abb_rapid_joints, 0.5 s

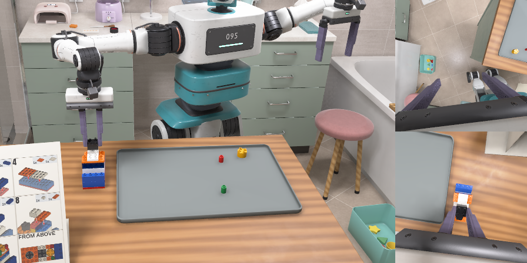R joints 96 103 -84 104 -89 102 20, 291 -566 115, 0 0 -100, -34 -94 0, 30. L joints 137 58 -103 107 -58 109 -129, 364 288 297, 0 0 -100, 0 -100 0, 128. Torso joints 343. Base. Camera 1511 -936 838, -75 45 -48, 49 87 5
T_ROB_R: MoveAbsJ [95.9,103.3,-84.2,103.6,-88.7,101.6,20.1], vmax, fine, tool0;
T_ROB_R: g_MoveTo 30.4;
T_ROB_L: MoveAbsJ [137.3,58.4,-102.7,106.6,-57.9,109.3,-128.9], vmax, fine, tool0;
T_ROB_L: g_MoveTo 128.0;
Set_torso [342.6];
Set_base [0.0,0.0,0.0];

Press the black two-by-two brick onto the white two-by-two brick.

T_ROB_R: MoveAbsJ [94.3,103.6,-86.2,103.4,-89.1,98.2,19.7], vmax, fine, tool0;
T_ROB_R: g_MoveTo 0.2;
T_ROB_L: MoveAbsJ [137.2,57.9,-102.8,106.3,-57.9,109.2,-128.8], vmax, fine, tool0;
